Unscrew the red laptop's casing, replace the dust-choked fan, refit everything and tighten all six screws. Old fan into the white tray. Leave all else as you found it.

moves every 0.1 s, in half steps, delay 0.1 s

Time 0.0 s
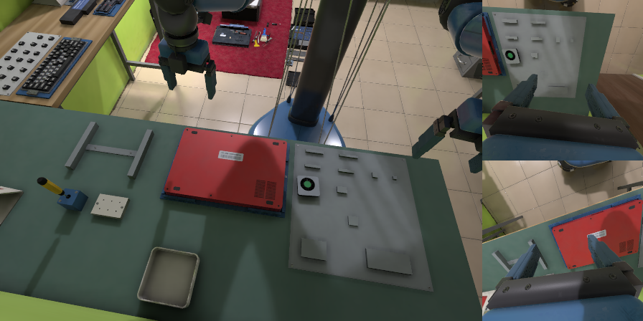C559 R474613367500600500596500471094e513577433 L603602312500600500596500471094e623569385

hold
B502498501
B506492503
B511485505
L494500498 B516478508
B521471510
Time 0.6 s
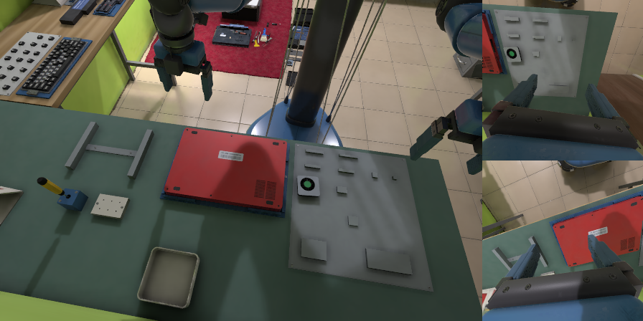C559 R470612363499600500596500473094e507577429 L599602310500600500596500473094e617569383

B525465512
B528461514
B531459516
B532458516
B532457516
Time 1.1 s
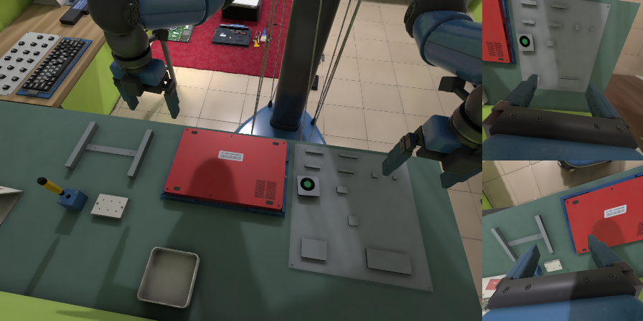C559 R450613347500600500597500478094e484577415 L582602301500600500598500478094e597569375

B531457515
B530460515
B527464513
B524468511
B519474510
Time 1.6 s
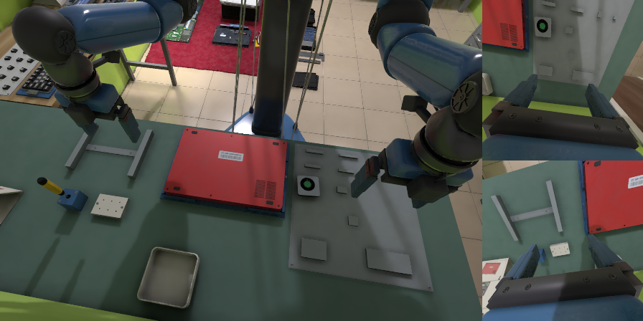C559 R432614331500600500598500483094e466577403 L567602292500600500598500483094e581569367

B514481508
B509488504
hold
hold
hold
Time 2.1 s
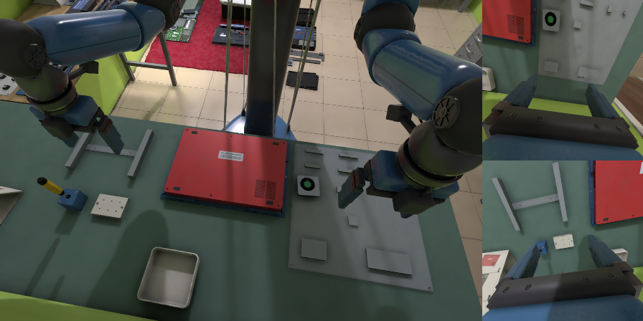C559 R427613325500600500599500484094e457577396 L562602288500600500599500485094e572569363

hold
hold
hold
R491502496500508500460 L518514514500494500500
R486502492500518500460 L541530532500490500500
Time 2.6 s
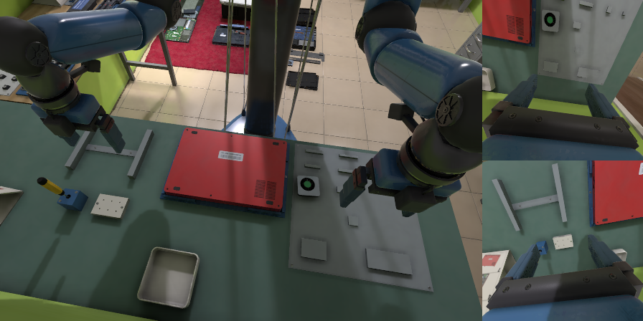C559 R426613325500600500598500482094e457577396 L564603289500600500599500486094e573570365

R480500490500526500460 L559542545500486500500
R475500488500532500464 L569546554500482500500
R472504484500534500500 L571550554500480500500
R468504483500536500500 L569552554500480500500
R468506483500536500500 L567552553500482500500
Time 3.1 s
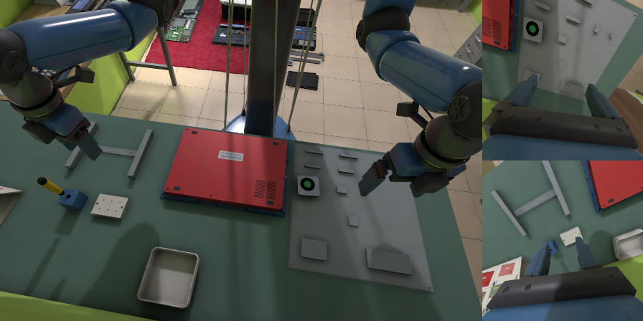C559 R420614322500600500590500457050e454574392 L580615302500600500600500501094e579577377

R470504484499534502500 L566548550501482498500
R471504486499534502500 L555538541501486498500
R469502485500536500500 L539528531500490500500
R472504484500536500500 L519516516500494500500
R470504484498534499500 L505504504
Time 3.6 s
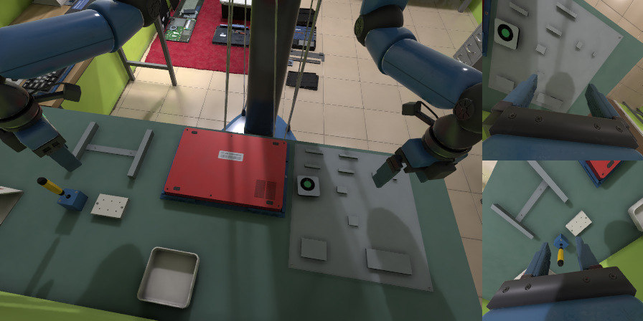C559 R411616317500600500568500427050e448569386 L595626313500600500599501515094e583582391

R470506484500534500500
R470504484499534502500
R470502484499534502500
R471504486500534500500
R471504486500534500500
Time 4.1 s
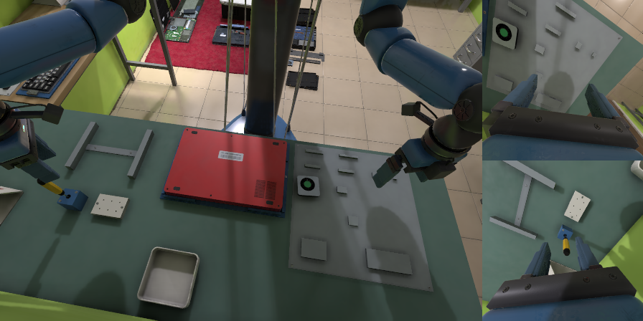C559 R403617312500600500540500409050e443563381 L594626313500600500599500515094e583582391

R474502485500532500500
R480502490500524500500
R488502493497514501500
R493500497497506501500
R498498499500502500500
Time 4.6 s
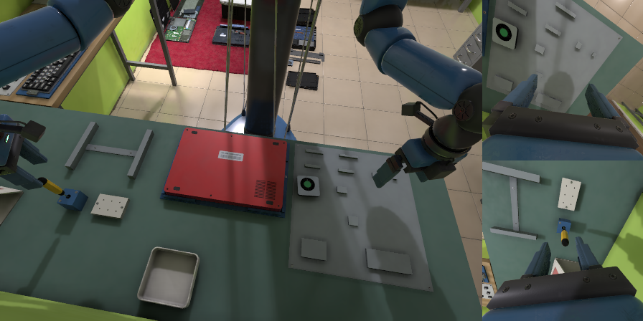C559 R398618309500600500522500403050e440560378 L594626313500600500599500515094e583582391

hold
hold
hold
R501534498
R501568498500500500486
R501584498
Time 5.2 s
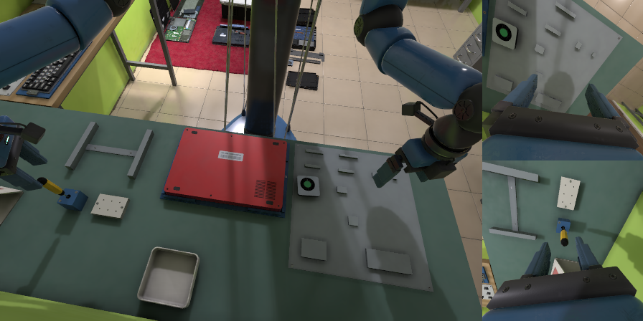C559 R398623309500600500522500402050e439558377 L595626313500600500599500515094e583582391

R499584497
R500566500
R500544500
R500520500
R500504500
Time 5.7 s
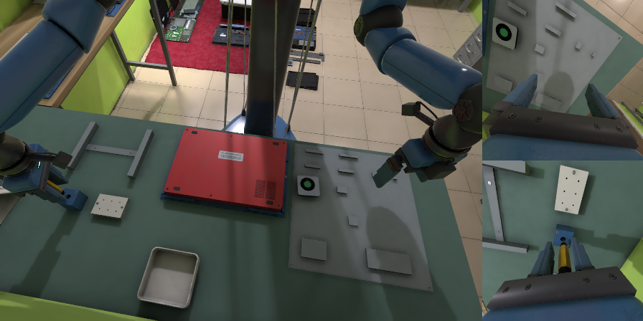C559 R398641309500600501522500402036e436552372 L594626313500600500599500515094e583582391

hold
R500500500500500500464
hold
hold
hold
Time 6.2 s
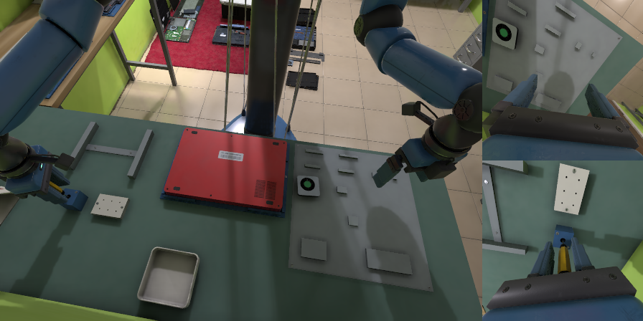C559 R398641309500600500522500402029e436552372 L594626313500600500599500515094e583582391

hold
hold
hold
hold
R500468500
R500440500
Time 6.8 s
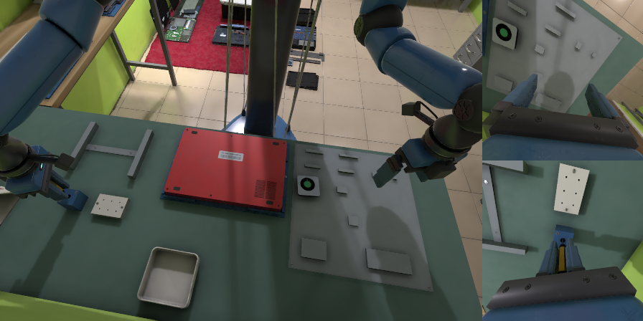C559 R398640309500600500522500402018e436552372 L594626313500600500599500515094e583582391

R501434503
R501442503
R501466503
hold
hold
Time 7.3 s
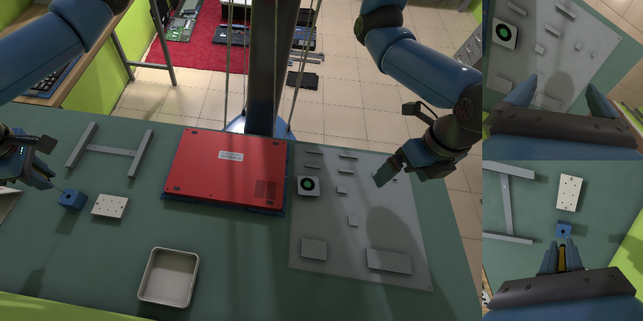C559 R398627309500600500522500402018e439558377 L595626313500600500599500515094e583582391

hold
R524498499500520500500
R550500499500540500500
R567508499499552502500
R576514498499560502500
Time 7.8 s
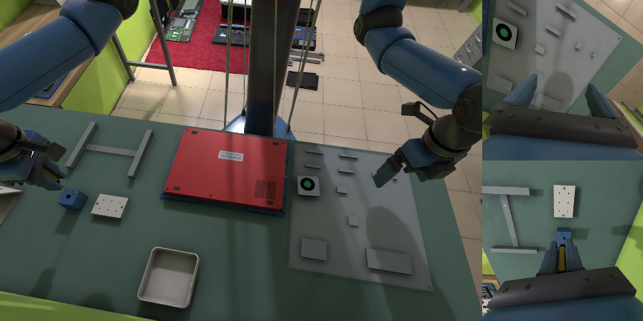C559 R407628309500600500496500400018e445563379 L594626313500600500599500515094e583582391

R581520498500564500500
R574526499501564498500
R560524500498552499500
R543516500498538499500
R523508501500520500500
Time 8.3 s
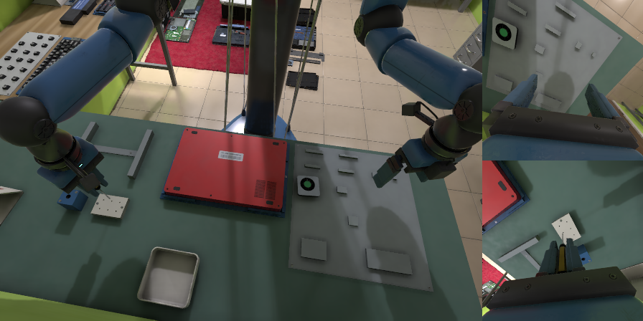C559 R425634309500600500447500415018e454569383 L594626313500600500599500515094e583582391

R507502499500506500500
hold
hold
hold
R517480507500522500500
R536464512500546500500
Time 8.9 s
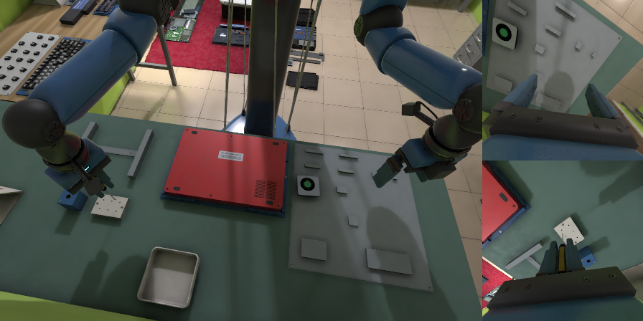C559 R426634308500600500445500417018e454569383 L594626313500600500599500515094e583582391

R563472519500558500500
R585490525501566498500
R594502529501570498500
R593506526501568498500
R577508522503558499500
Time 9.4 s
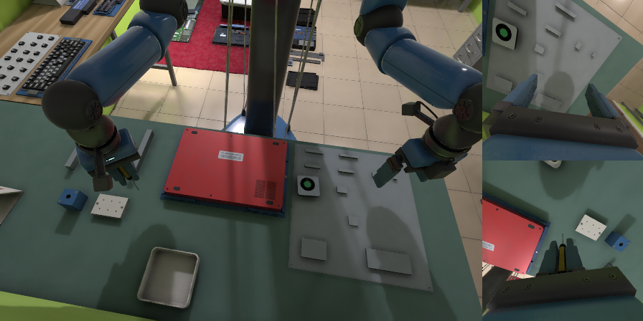C559 R447629315500600499407500465018e465577394 L595626313500600500599500515094e583582391

R558510517502546501500
R530506510500526500500
hold
R500500500
hold
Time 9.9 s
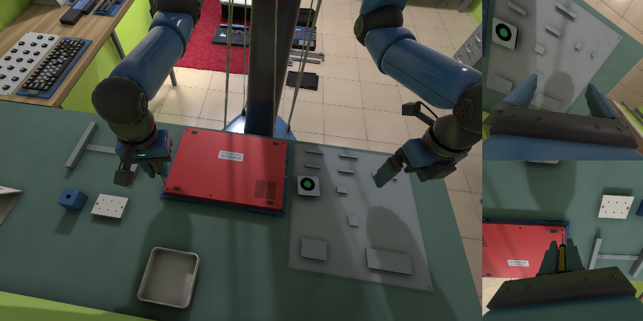C559 R457631318500600500400500492018e468578397 L594626313500600500599500515094e583582390

hold
hold
R501508498
R500518496
R500518496
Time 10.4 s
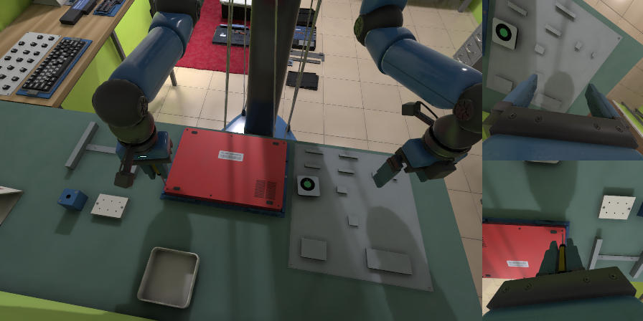C559 R457633317500600500400500492018e468578396 L595626313500600500599500515094e583582391

R501512498
R501506498
R500506500
R499506502
R499506502
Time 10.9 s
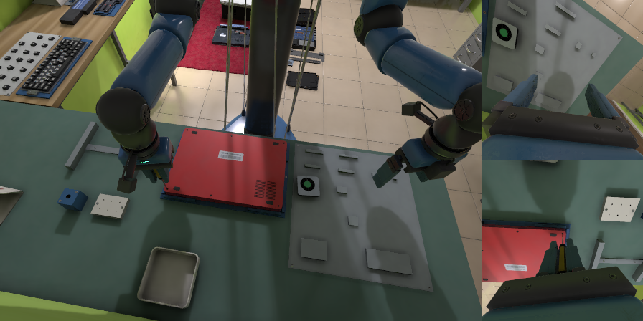C559 R457635317500600500400500492018e468578396 L594626313500600500599500515094e583582391

hold
hold
hold
R500504500500454500500
R500504500500406500500
R499504502500390500500
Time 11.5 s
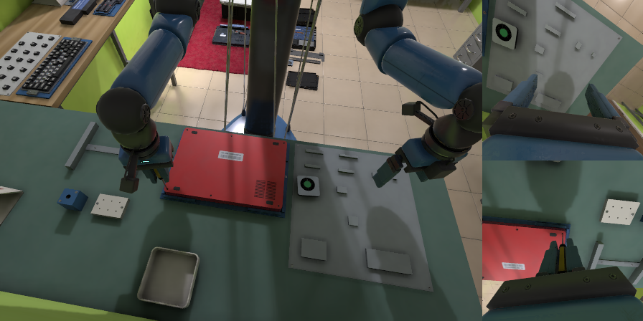C559 R457635317500600500402500478018e468578396 L595626313500600500599500515094e583582391

R499504502500390500500
R499504502500390500500
R500504500500390500500
R500504500500390500500
R500504500500390500500
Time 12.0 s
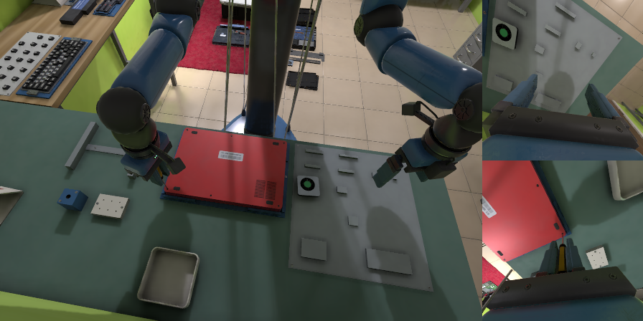C559 R457635317500600499480499402018e468578396 L595626313500600500599500515094e583582391

R500504500500390500500
R500504500500390500500
R500504500500390500500
R500504500500390500500
R500504500500390500500
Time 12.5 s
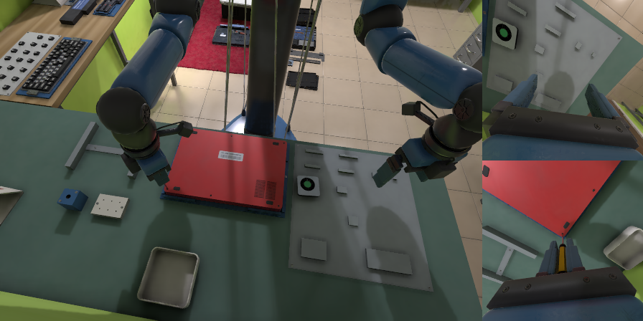C559 R457635317500600500574500433018e468578396 L595626313500600500599500515094e583582391

R500504500500390500500
R500504500500388500500
R500504500500390500500
R500504500500390500500
R500504500500390500500
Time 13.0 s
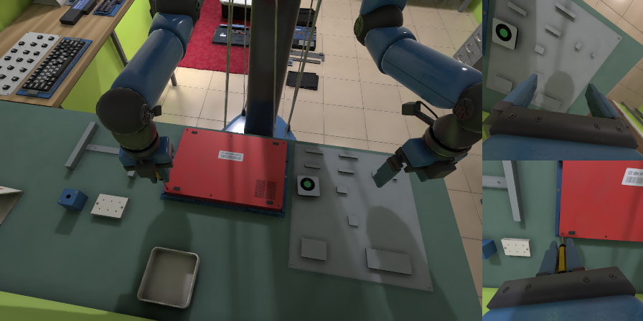C559 R457635317500600500595500530018e468578396 L595626313500600500599500515094e583582391

R500504500500390500500
R500504500498390499500
R500504500498390499500
R500504500500390500500
R500504500500388500500
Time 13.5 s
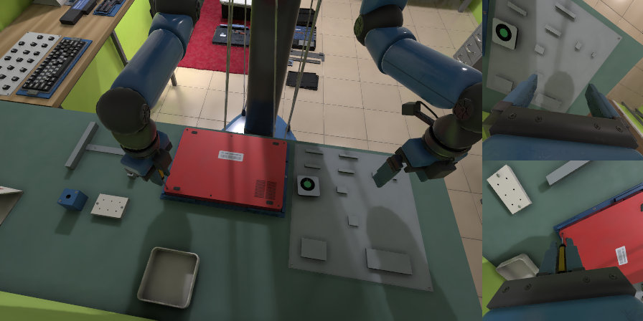C559 R457635317500600500532500595018e468578396 L595626313500600500599500515094e583582391

R500504500500388500500
R500504500498390499500
R500504500498390499500
R500504500500390500500
R500504500500398500500
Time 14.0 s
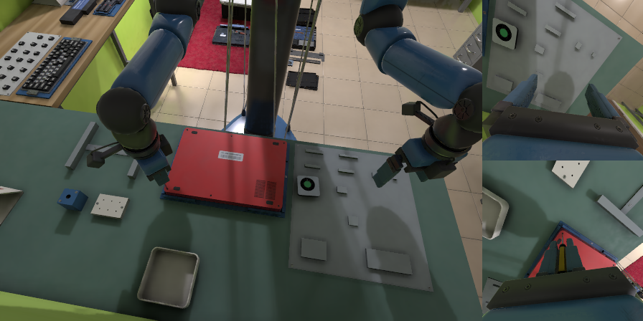C559 R457635317500600500426500568018e468578396 L595626313500600500599500515094e583582391

R500504500500436500500
R500504500500476500500
hold
hold
R500498500
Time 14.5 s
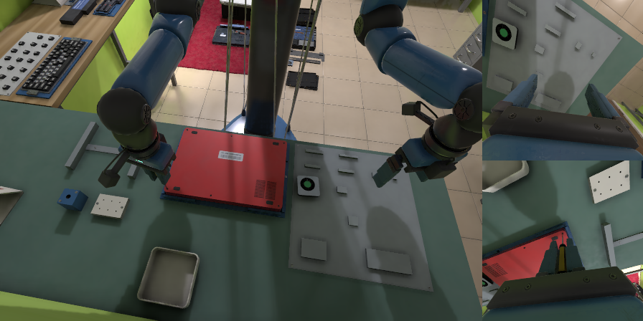C559 R457635317500600500406500534018e468578396 L595626313500600500599500515094e583582391

R500494500498508499500
R500494500500546500500
R499498502501588498500
R500500500500606500500
R500500500500608500500
